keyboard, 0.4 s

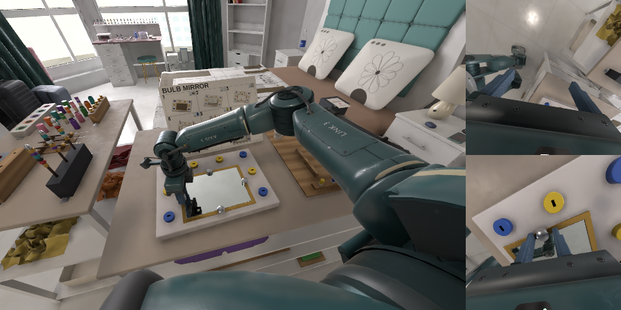R -166 485 342, -3 100 0, -9 0 100, 36. L -413 246 28, 0 100 1, -50 -1 86, 110. Base. Head -26 42. Camera 1332, 0 67 74, 100 0 0

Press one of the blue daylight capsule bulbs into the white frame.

R> d4 r27
